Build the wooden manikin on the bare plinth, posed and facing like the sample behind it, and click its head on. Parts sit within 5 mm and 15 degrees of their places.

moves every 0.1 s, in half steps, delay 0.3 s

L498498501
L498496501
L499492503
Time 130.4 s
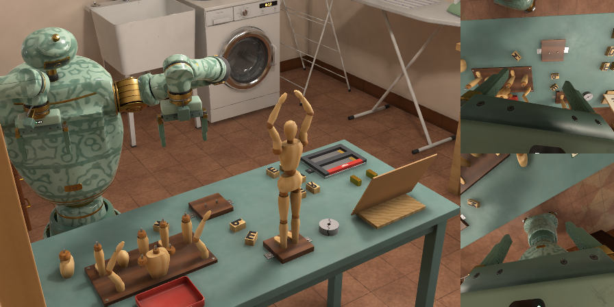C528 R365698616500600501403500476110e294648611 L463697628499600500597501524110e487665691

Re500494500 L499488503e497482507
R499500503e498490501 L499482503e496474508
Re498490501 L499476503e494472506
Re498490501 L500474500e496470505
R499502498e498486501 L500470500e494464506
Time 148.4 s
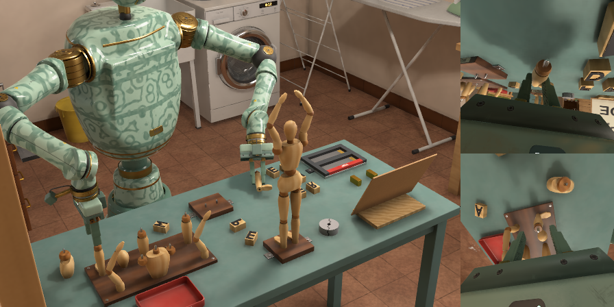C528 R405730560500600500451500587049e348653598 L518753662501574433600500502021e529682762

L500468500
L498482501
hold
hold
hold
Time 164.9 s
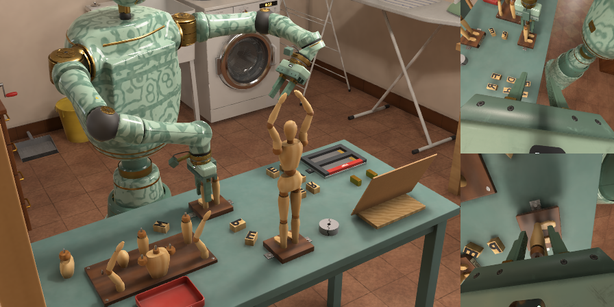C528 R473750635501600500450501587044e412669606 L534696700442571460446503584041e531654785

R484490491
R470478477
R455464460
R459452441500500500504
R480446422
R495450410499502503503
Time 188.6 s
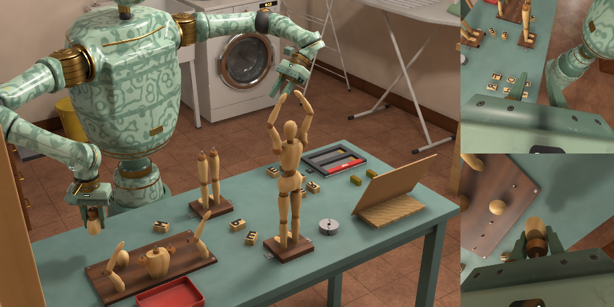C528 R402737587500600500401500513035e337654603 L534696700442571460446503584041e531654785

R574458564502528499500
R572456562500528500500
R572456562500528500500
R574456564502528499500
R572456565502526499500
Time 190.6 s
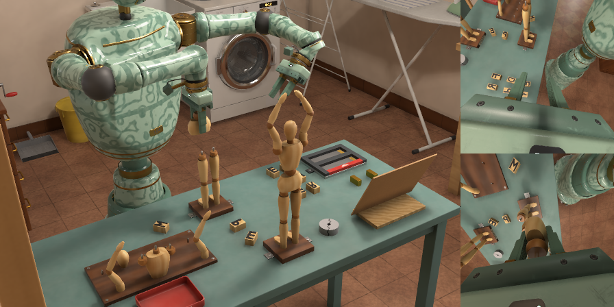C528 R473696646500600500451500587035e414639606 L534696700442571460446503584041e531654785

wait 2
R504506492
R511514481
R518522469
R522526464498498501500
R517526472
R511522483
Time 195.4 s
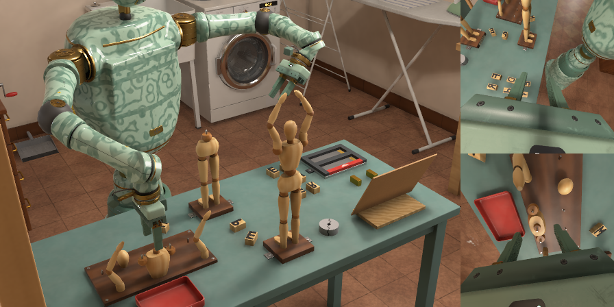C528 R443733558500600500451500587065e385658595 L534696700442571460446503584041e531654785

hold
R501512502
R501528502
R498550501
R498564501
R500558500
R500544500
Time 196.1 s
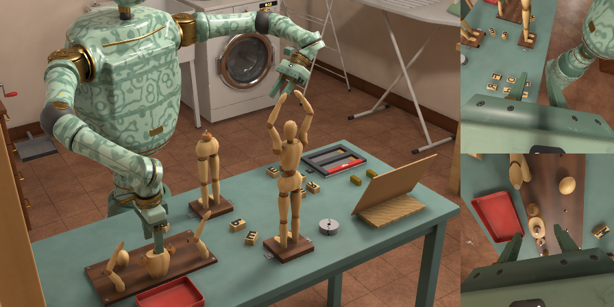C528 R444736558500600500451500587065e386660595 L534696700442571460446503584041e531655785

R501530502
R498522501
hold
hold
R500498500
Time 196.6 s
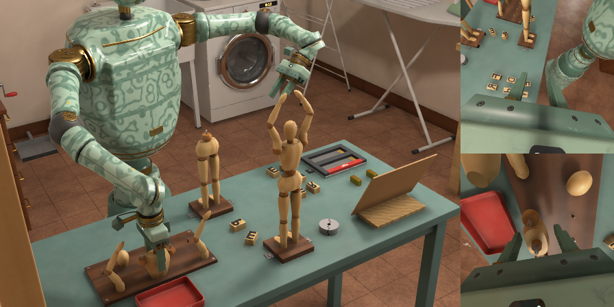C528 R444751558500600500451500587065e390668597 L534696700442571460446503584041e531655785

R500500500500500500462
hold
hold
hold
hold
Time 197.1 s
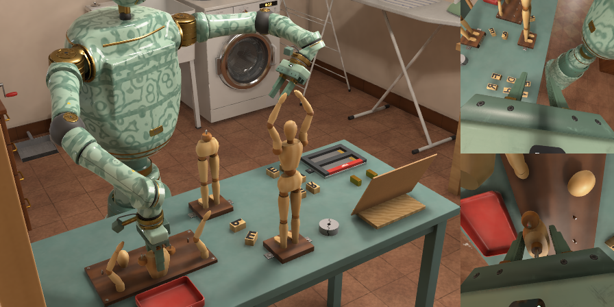C528 R444752558500600500451500587042e390668597 L534696700442571460446503584041e531654785

hold
R499486503
R499472503
R501454504
R505440511
R515430531
R528426549
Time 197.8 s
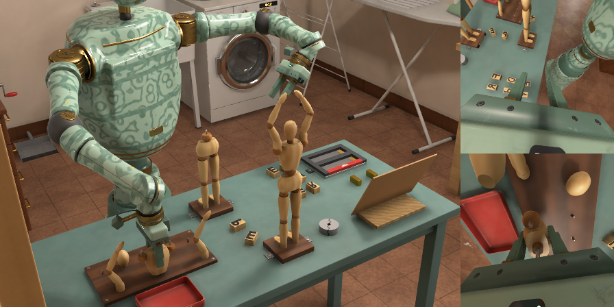C528 R444748558500600500451500587042e389667597 L534696700442571460446503584041e531655785

R535428561
R537430567
R538432568
R538432568
R541432569
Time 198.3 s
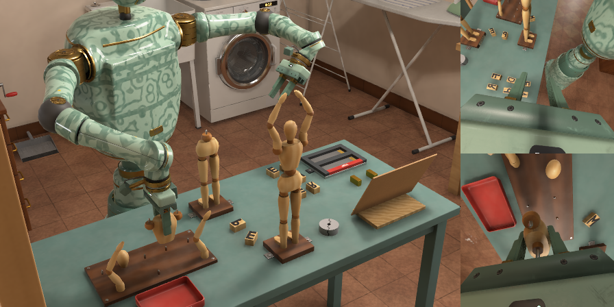C528 R451729570500600500451500587042e385656595 L534696700442571460446503584041e531655785

R541432569
R538432568
R538434568
R538434568
R538432568
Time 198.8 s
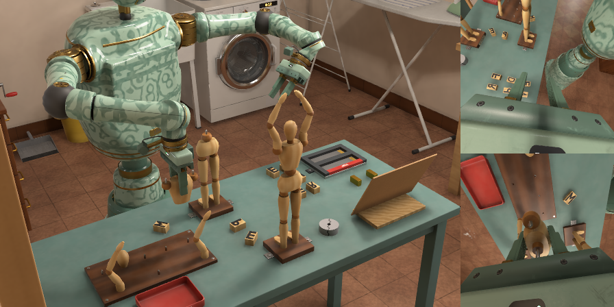C528 R462710588500600500451500587042e390646596 L534696700442571460446503584041e531655785

R538432568
R538434568
R538434568
R538434568
R536438562
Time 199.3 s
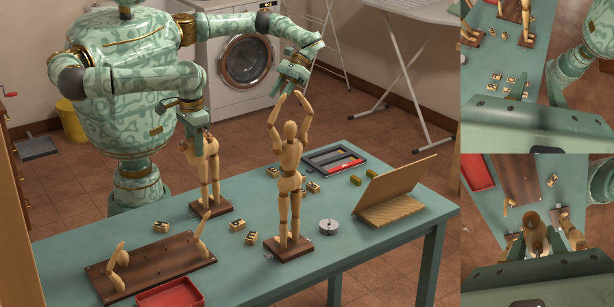C528 R473692607500600500451500587042e400636600 L534696700442571460446503584041e531655785

R531446554
R521460539
R511476524
R505488511
hold
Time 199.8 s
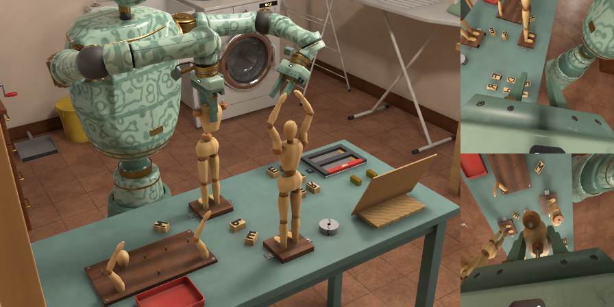C528 R482676622500600500451500587042e412626608 L534696700442571460446503584041e531654785

hold
hold
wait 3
R494504509
R488510518
R482516531
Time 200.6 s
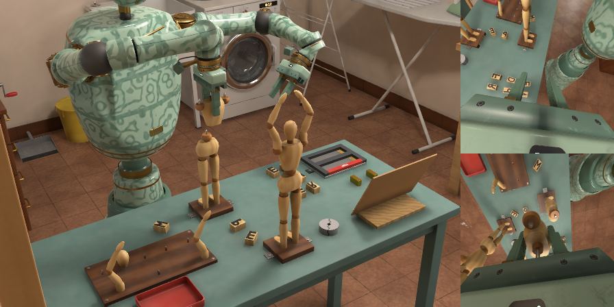C528 R484673626500600500451500587042e414625611 L534696700442571460446503584041e531655785

R476520540
R474522541503498501500
R478522536
R487520523
R493516512
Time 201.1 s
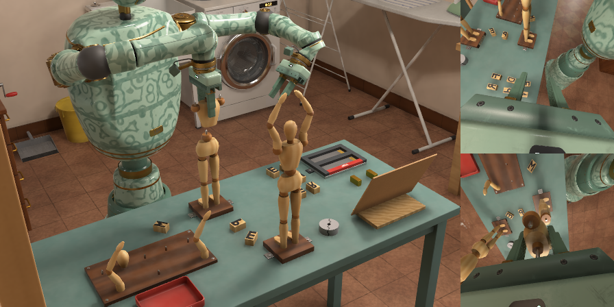C528 R480678633500600500451500587042e412626609 L534696700442571460446503584041e531655785

R498516504
R498516501
R498516501
R500516500
R500516500
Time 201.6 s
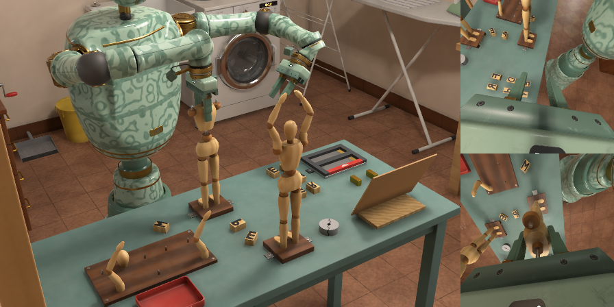C528 R477683637500600501450499587042e412630607 L534696700442571460446503584041e531655785

R498516501
hold
R497504499
hold
hold
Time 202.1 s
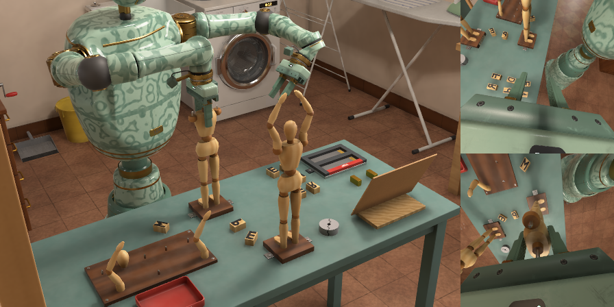C528 R477687637500600501450500587042e412633607 L534696700442571460446503584041e531654785

R498504501500502500519
hold
hold
hold
R495496496
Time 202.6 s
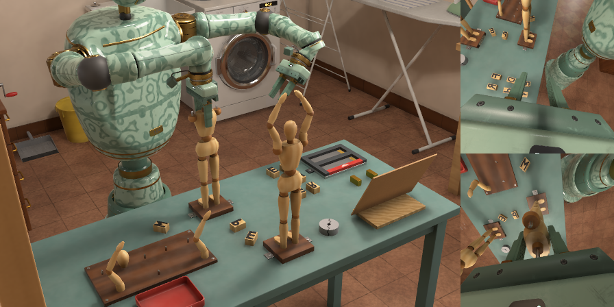C528 R477688637500600501451500587059e412633607 L534696700442571460446503584041e531655785

R486492493
R469488482
R449486467
R439498452
R437518441
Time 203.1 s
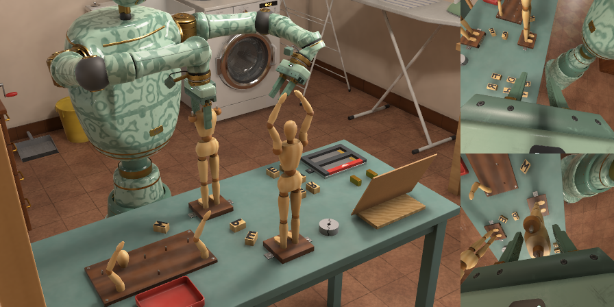C528 R476687636500600501451500587061e411633606 L534696700442571460446503584041e531655785

R441540436
R447554439
R452560438
R454560437
R452560438
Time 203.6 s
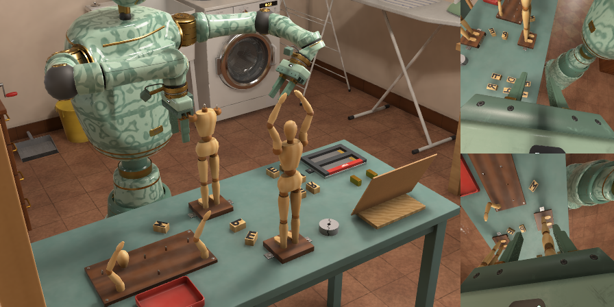C528 R459692621501600501451500587061e393635598 L534696700442571460446503584041e531655785

R452560438
R452560438
R454560437
R455560439
R453562440498500501500
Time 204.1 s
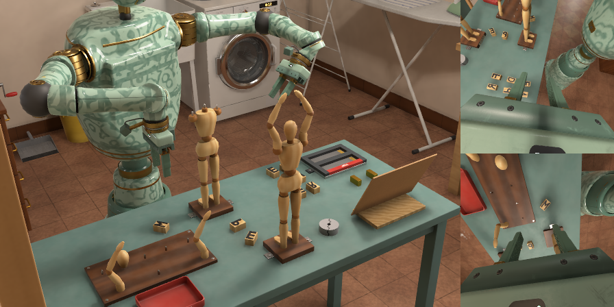C528 R446709604500600501451499587061e376644594 L534696700442571460446503584041e531655785

R452560438
R452560438
R453560440497500499497
R454560437497500499497
R456556441
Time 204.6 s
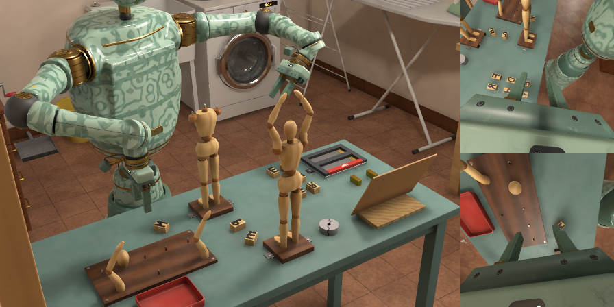C528 R433726587500600501451499587061e365652594 L534696700442571460446503584041e531655785

R457552447
R468540459
R480526473
R488514486
hold
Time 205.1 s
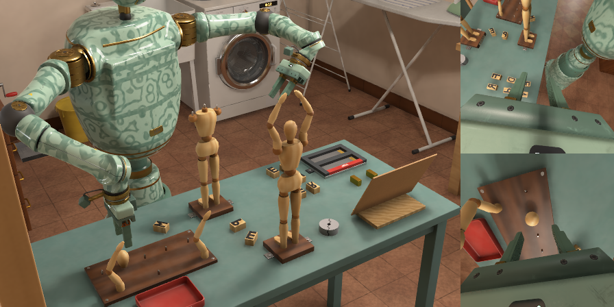C528 R420742571500600500451500587058e359658595 L534696700442571460446503584041e531655785

hold
hold
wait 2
R500506500
R501516502
R501530502
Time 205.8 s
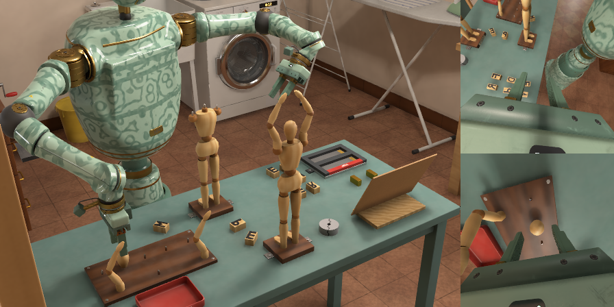C528 R418745568500600500451500587058e359660596 L534696700442571460446503584041e531655785

R501538502
R500534500
R500526500
R501518502
R498514501
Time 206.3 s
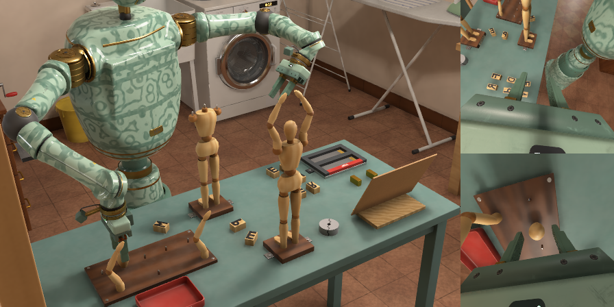C528 R418751569500600500451500587058e361663596 L534696700442571460446503584041e531655785

hold
R500502500
hold
R500498500500500500461
hold
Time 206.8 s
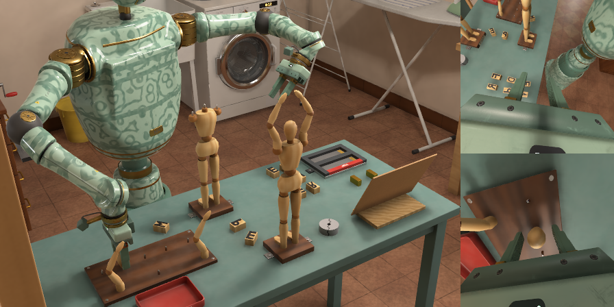C528 R418756569500600500451500587058e363665596 L534696700442571460446503584041e531655785

hold
hold
hold
hold
R498488501
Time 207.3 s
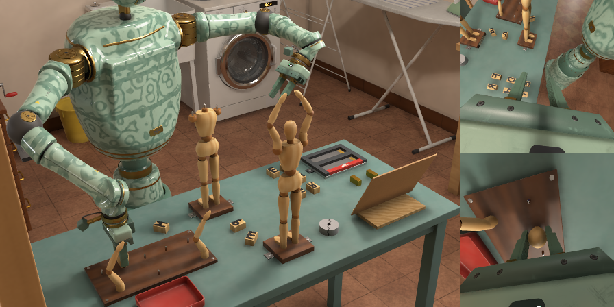C528 R418756568500600500451500587032e363665596 L534696700442571460446503584041e531655785

R499472503
R501454504
R506442508
R519430521e492464498
R533424538
R542422549
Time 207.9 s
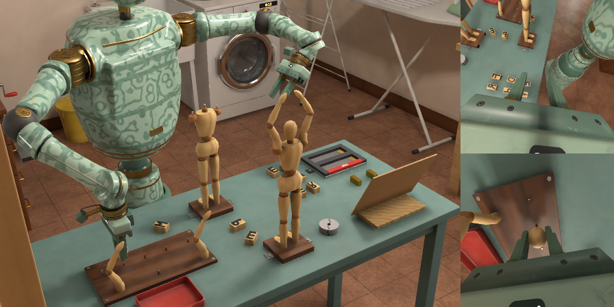C528 R419749569500600500451500587032e361662596 L534696700442571460446503584041e531655785

R547424553
R549426552
R549428552
R548426555
R547426553
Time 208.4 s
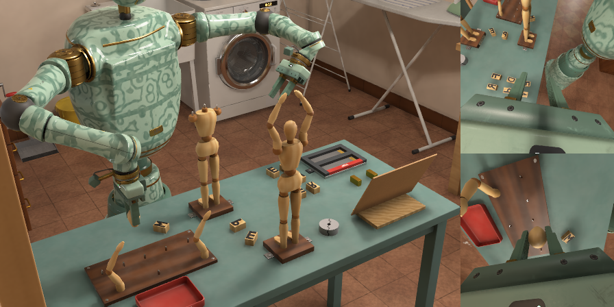C528 R429728580500600499451500587032e361654595 L534696700442571460446503584041e531654785

R547426553
R547426553
R547428553
R547428553
R547426553
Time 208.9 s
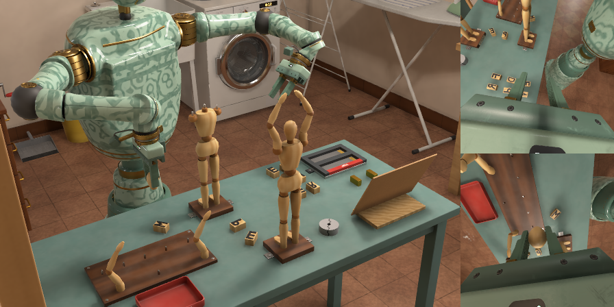C528 R442710593500600499451500587032e370645594 L534696700442571460446503584041e531654785

R548426555
R547426553
R547426553
R547428553
R547428553
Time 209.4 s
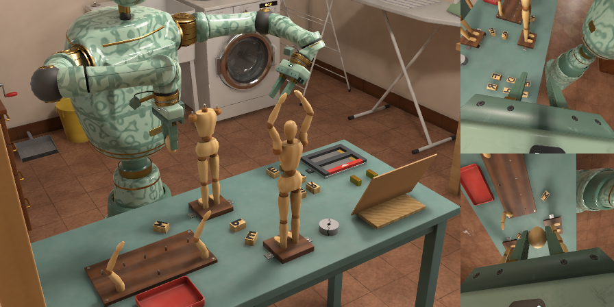C528 R456688609500600500451500587032e384635596 L534696700442571460446503584041e531654785

R547428553
R548430555
R545438554
R542450549
R532468537
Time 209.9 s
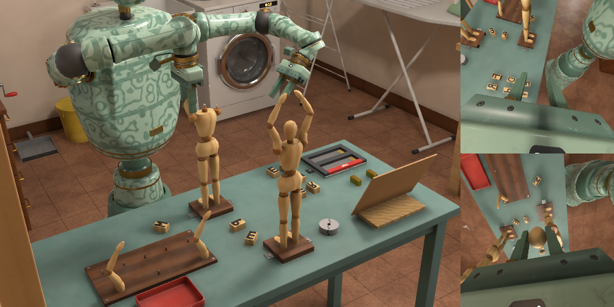C528 R470667624500600500451500587032e400623604 L534696700442571460446503584041e531654785

R520484523
R509494511
hold
hold
hold
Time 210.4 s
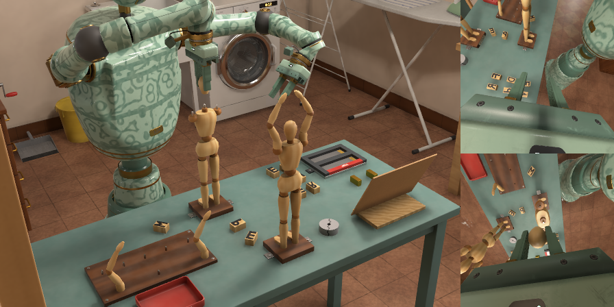C528 R479658634500600500451500587032e411616614 L534696700442571460446503584041e531654785

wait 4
R494508506
R493518512503500501500
R491526516
R491530516503502501500
R492526510
R496520505
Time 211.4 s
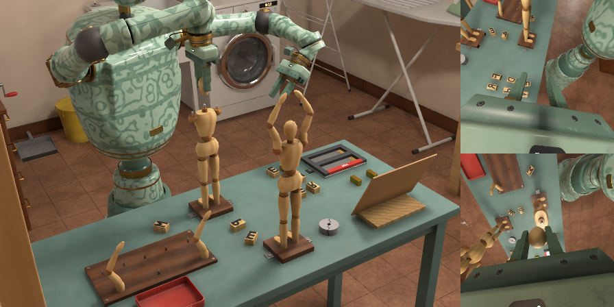C528 R479660635500600500451499587032e412617613 L534696700442571460446503584041e531654785

R499516503
R498516501
R498516501
R500516500
R500518500
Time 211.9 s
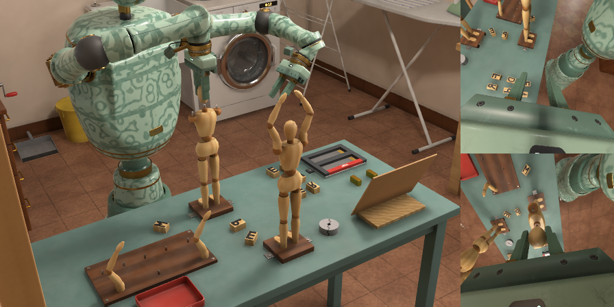C528 R477667637499600502451498587032e412621611 L534696700442571460446503584041e531654785

R498520501
R499522498
R499526498
hold
hold
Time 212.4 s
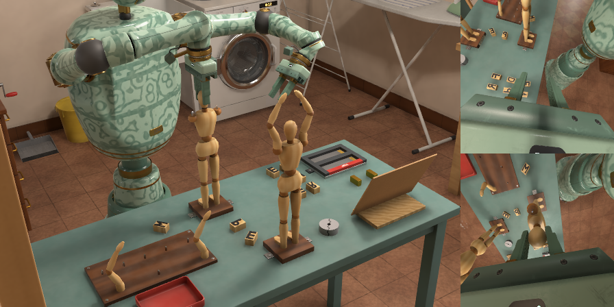C528 R477670637500600502451499587032e412623610 L534696700442571460446503584041e531654785

R499510498
R499504498
R499498498
R499492498
hold
R498494501
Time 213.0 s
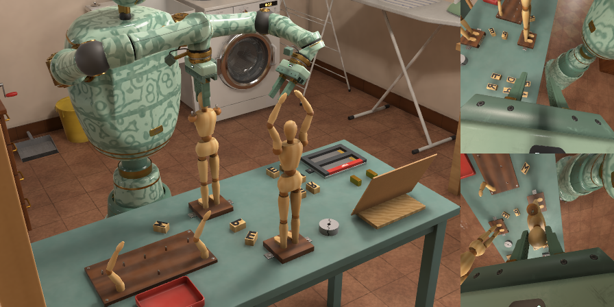C528 R477671637500600502451498587032e412624609 L534696700442571460446503584041e531655785

hold
hold
hold
R498502501
R498504501
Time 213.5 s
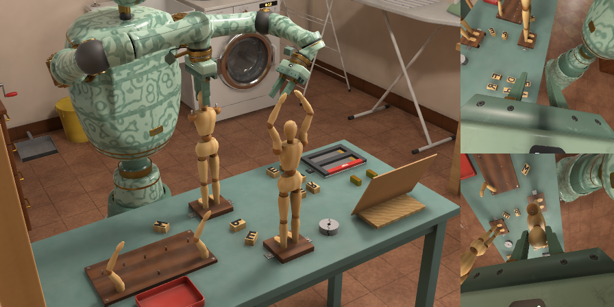C528 R477670637499600502451498587032e412623610 L534696700442571460446503584041e531654785

R500504500
R500504500
hold
R497502499500500500520
hold
hold
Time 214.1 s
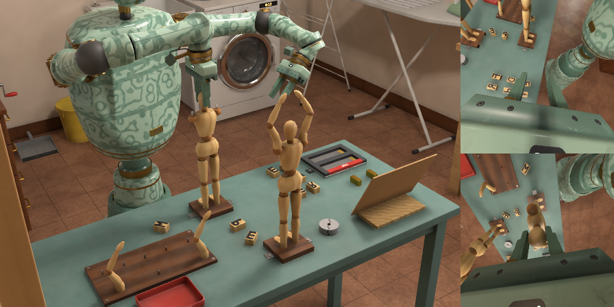C528 R478671637500600502451498587032e412624610 L534696700442571460446503584041e531654785

hold
R498496501
R491494497
R480490487
R463488469
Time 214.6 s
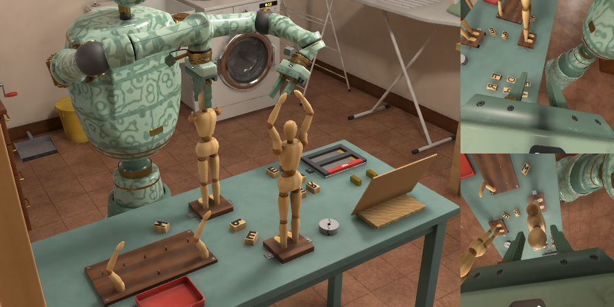C528 R477672637499600502451498587052e412624609 L534696700442571460446503584041e531654785

R453492454
R462516439
R479542428498500501497
R494560425
R503566428
